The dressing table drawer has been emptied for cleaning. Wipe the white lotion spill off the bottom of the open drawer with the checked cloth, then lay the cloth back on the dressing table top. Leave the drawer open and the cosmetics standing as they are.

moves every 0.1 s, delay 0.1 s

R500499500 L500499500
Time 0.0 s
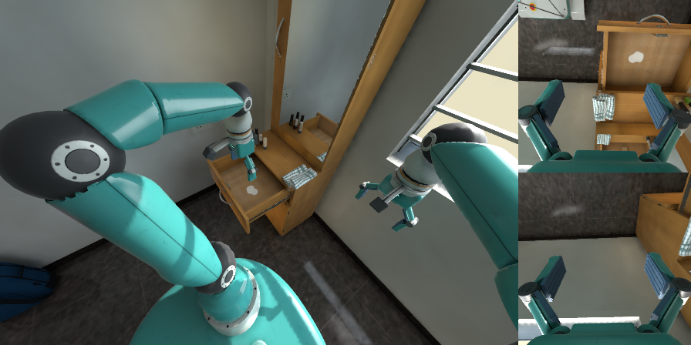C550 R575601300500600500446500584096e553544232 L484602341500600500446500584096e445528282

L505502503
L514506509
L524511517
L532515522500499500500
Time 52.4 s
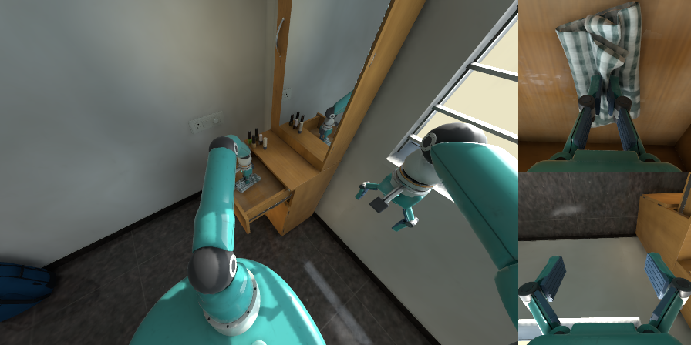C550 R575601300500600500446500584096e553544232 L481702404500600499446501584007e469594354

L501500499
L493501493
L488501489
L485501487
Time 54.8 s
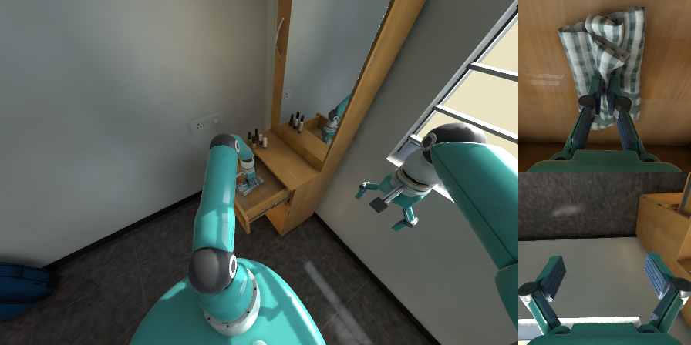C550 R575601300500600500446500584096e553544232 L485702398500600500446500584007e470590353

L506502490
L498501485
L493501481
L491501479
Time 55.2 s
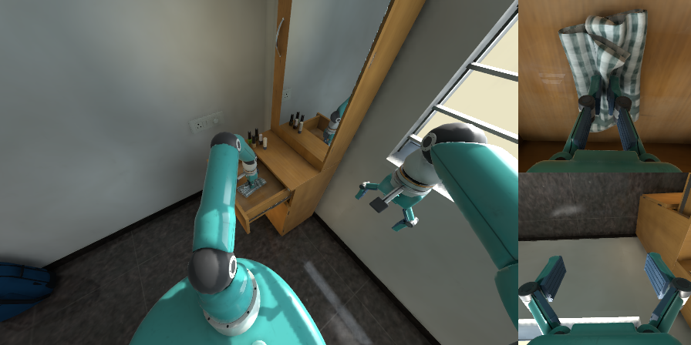C550 R575601300500600500446500584096e553544232 L486702393500600500446500584007e470587352

L492501481
L497501485
L505501489
L513501494
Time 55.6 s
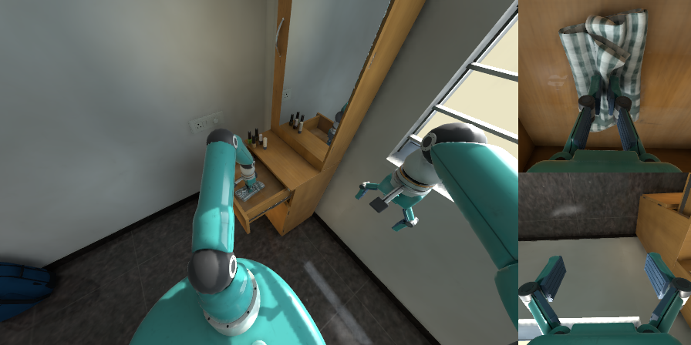C550 R575601300500600500446500584096e553544232 L486702387500600500446500584007e469584351

L515501498
L510501499
hold
L500501499
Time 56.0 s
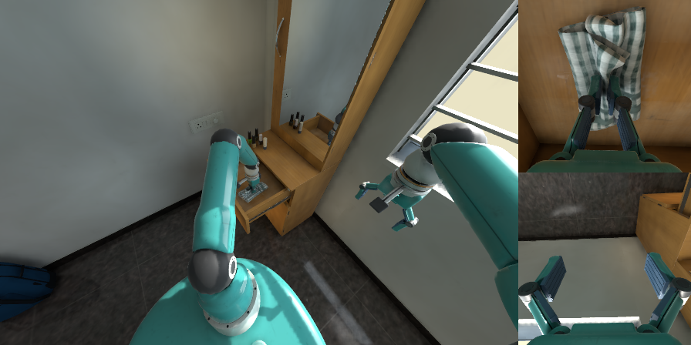C550 R575601300500600500446500584096e553544232 L489703387500600500446500584007e471584351

hold
hold
hold
hold
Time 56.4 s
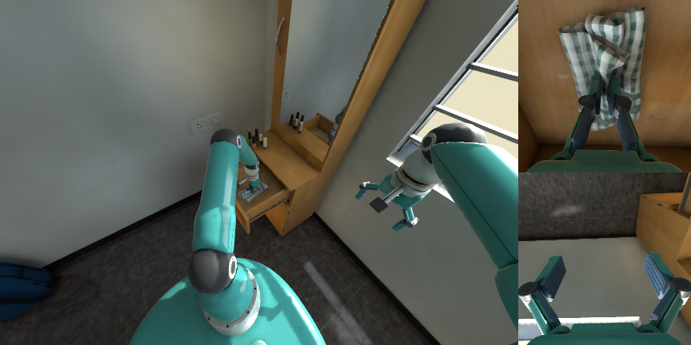C550 R575601300500600500446500584096e553544232 L489703387500600500446500584007e471584351

hold
hold
hold
hold
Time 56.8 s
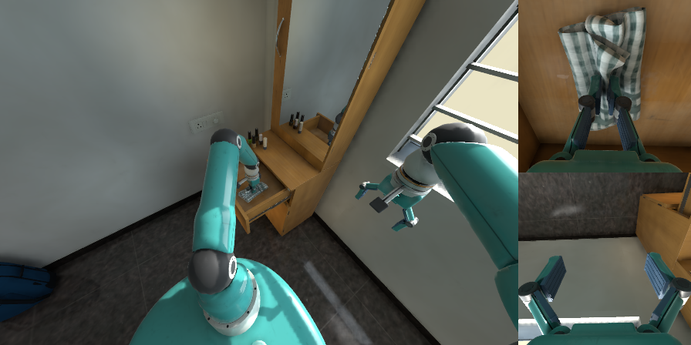C550 R575601300500600500446500584096e553544232 L489703387500600500446500584007e471584351

L500491499
L500480499500500499500
L500468500
L499460500
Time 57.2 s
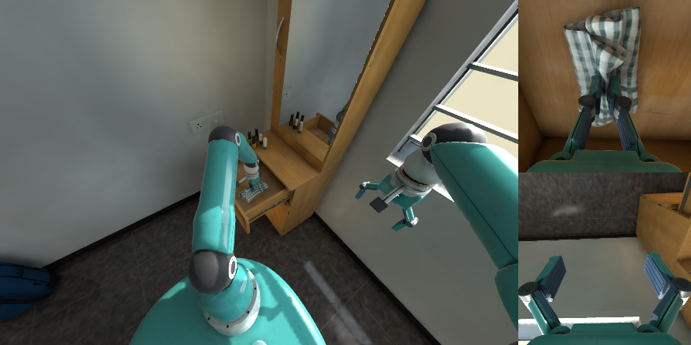C550 R575601300500600500446500584096e553544232 L489695387501600500446500584007e470578349

L499455500
L500454499
L500453500
L499453500
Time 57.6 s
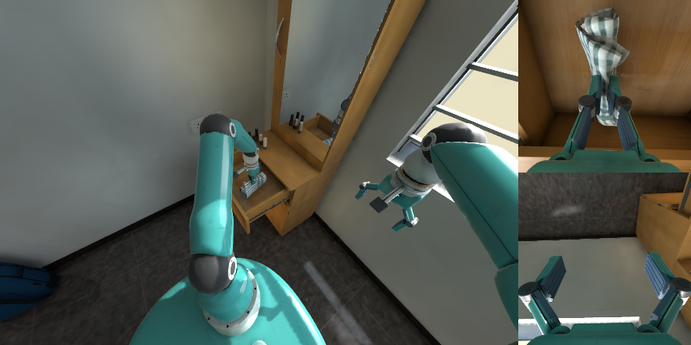C550 R575601300500600500446500584096e553544232 L489676387501600500446500584007e469564342

L500456500
L500463499
L500478500
L499492500
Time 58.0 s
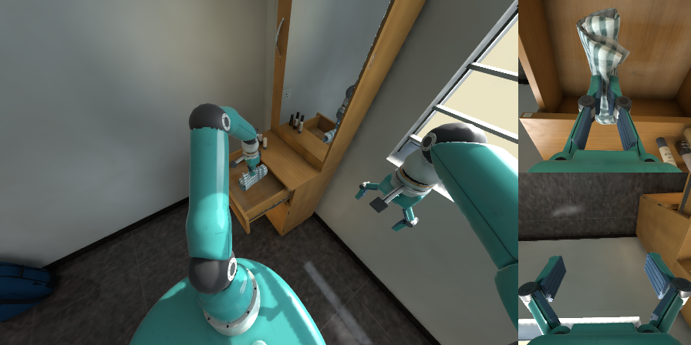C550 R575601300500600500446500584096e553544232 L489661387501600500446500584007e467556337

hold
hold
hold
hold
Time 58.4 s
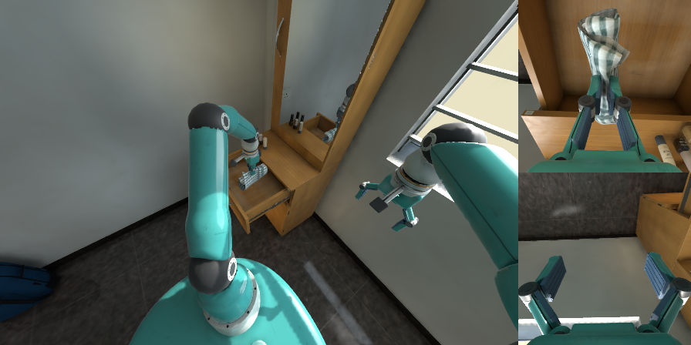C550 R575601300500600500446500584096e553544232 L489661387501600500446501584007e467556336

L500499500
hold
hold
hold
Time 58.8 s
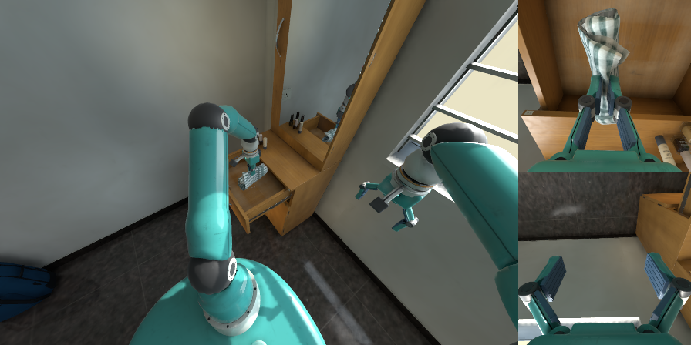C550 R575601300500600500446500584096e553544232 L489661387501600500446501584007e467556336

hold
hold
hold
L500485500
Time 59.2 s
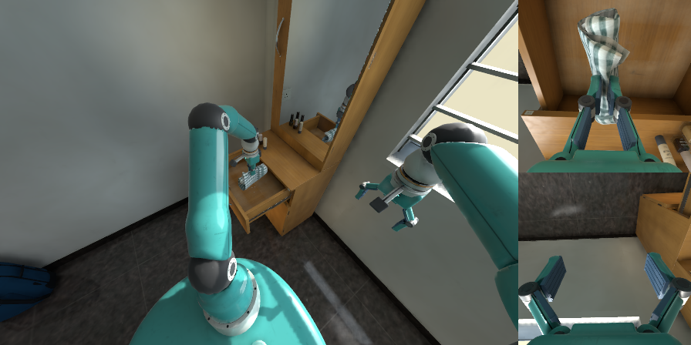C550 R575601300500600500446500584096e553544232 L489661387501600500446501584007e467556336

L503470500
L514461501
L527462502
L541475504
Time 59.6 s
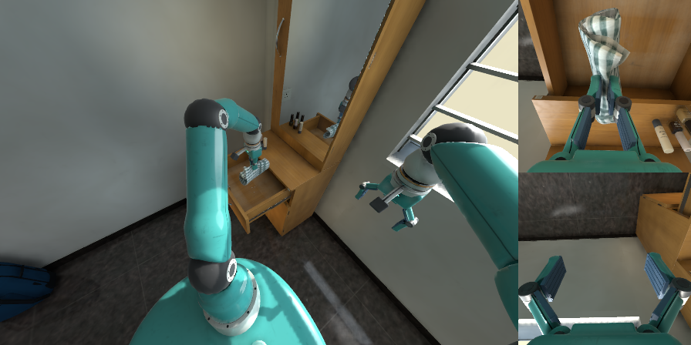C550 R575601300500600500446500584096e553544232 L495647387501600500446500584007e469550332

L550488505
L554497505
L555500505
L555501505501499500500
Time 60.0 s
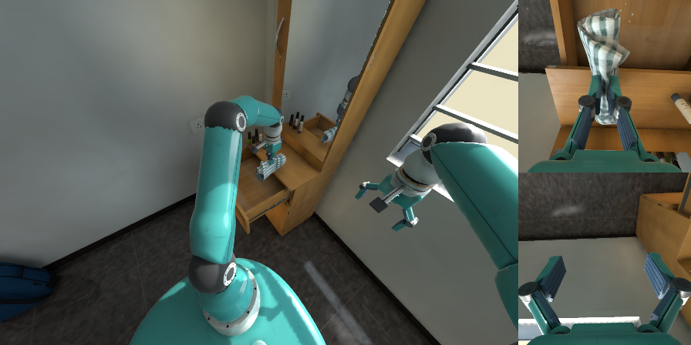C550 R575601300500600500446500584096e553544232 L517644389500600499446501584007e481555335

L554501506
L553504506
L549511505
L537524503
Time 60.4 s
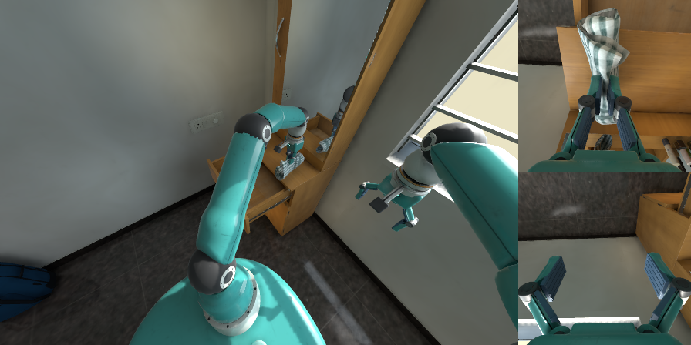C550 R575601300500600500446500584096e553544232 L542648391499600500445500584007e497567338

L523535502
L510535501
L502529501
L499520500
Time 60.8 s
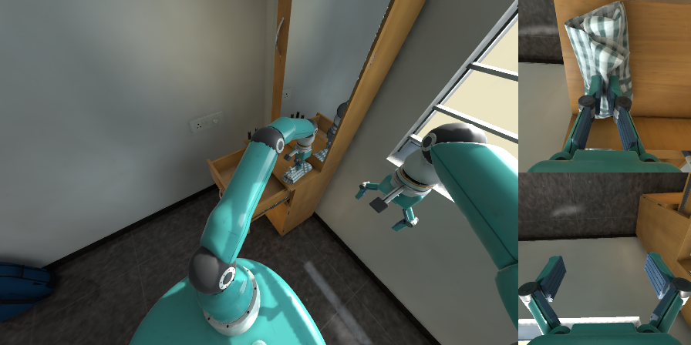C550 R575601300500600500446500584096e553544232 L547662391500600500445500584007e503577341

L499512499
L499505499
hold
hold
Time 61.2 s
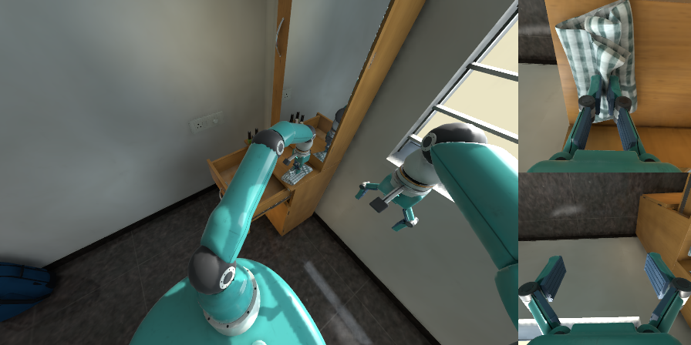C550 R575601300500600500446500584096e553544232 L547665391500600500445500584007e503578341

L500499500500500500540
L500499500500500500540
L500499500500500500540
L499499500500500500540
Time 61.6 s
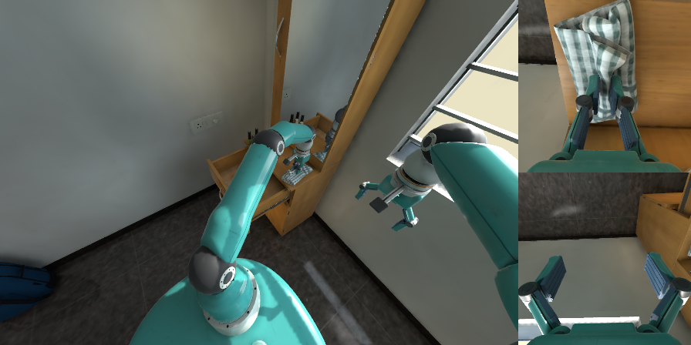C550 R575601300500600500446500584096e553544232 L547665391500600500445500584027e503579341

L499498500500500500540
L499498500500500500531
hold
hold
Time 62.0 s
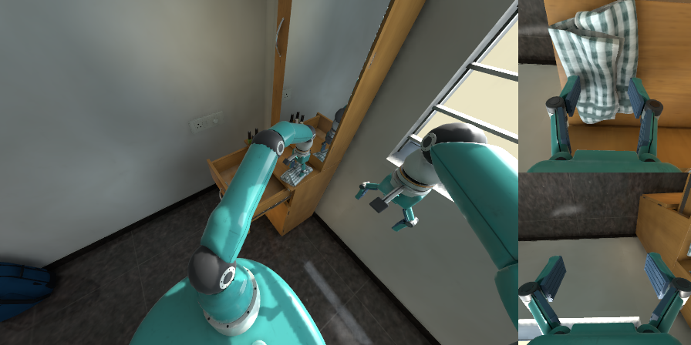C550 R575601300500600500446500584096e553544232 L547665391500600500445500584064e503579342

L500498499
L500493499
L500486500
L500476500
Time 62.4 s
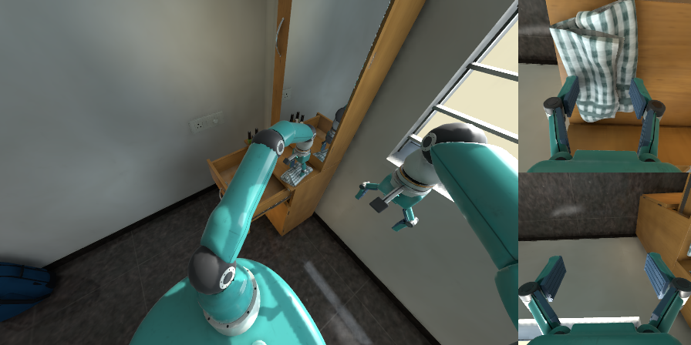C550 R575601300500600500446500584096e553544232 L547662391500600500445500584064e503577341

L499468499500500500503
L499459499
L499455499500500500517
L495453497
